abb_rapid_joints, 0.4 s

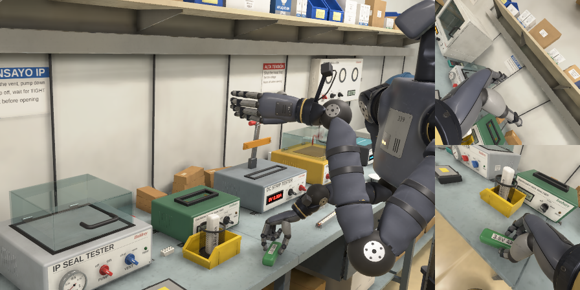R joints -24 14 -16 122 -12 -54 58, 386 -162 932, 20 32 -93, 90 -42 5, 19, tips 15 21 124, 16 67 126, 6 44 74, -9 40 65, -21 39 59. L joints 39 15 -32 136 13 -67 116, 496 -21 1429, 34 -94 1, -94 -34 -1, 96, tips 15 12 123, 21 -106 124, 4 -106 125, -13 -107 122, -28 -104 102. Torso joints 896. Camera 678 1099 1568, -8 -97 -23, -100 7 5
T_ROB_R: MoveAbsJ [-24.3,13.8,-15.6,122.2,-12.3,-53.6,57.7], vmax, fine, tool0;
T_ROB_R: g_MoveTo 19.4;
T_ROB_R: Set_thumb [15.3,21.2,124.2];
T_ROB_R: Set_index [15.6,67.4,125.5];
T_ROB_R: Set_middle [6.3,43.6,73.6];
T_ROB_R: Set_ring [-9.5,40.0,65.1];
T_ROB_R: Set_little [-21.5,39.2,58.6];
T_ROB_L: MoveAbsJ [38.8,14.6,-31.8,135.6,13.3,-67.4,115.5], vmax, fine, tool0;
T_ROB_L: g_MoveTo 96.0;
T_ROB_L: Set_thumb [15.0,12.0,123.1];
T_ROB_L: Set_index [21.1,-105.6,124.2];
T_ROB_L: Set_middle [3.9,-106.2,125.3];
T_ROB_L: Set_ring [-12.6,-106.9,121.5];
T_ROB_L: Set_little [-28.1,-104.4,102.2];
Set_torso [895.8];

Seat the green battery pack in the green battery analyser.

T_ROB_R: MoveAbsJ [-22.5,13.3,-14.0,127.9,-10.8,-61.0,56.7], vmax, fine, tool0;
T_ROB_R: g_MoveTo 3.6;
T_ROB_R: Set_thumb [17.1,41.9,119.5];
T_ROB_R: Set_index [17.9,47.0,119.3];
T_ROB_R: Set_middle [6.3,43.7,69.3];
T_ROB_R: Set_ring [-9.4,39.9,60.8];
T_ROB_R: Set_little [-20.0,39.9,54.4];
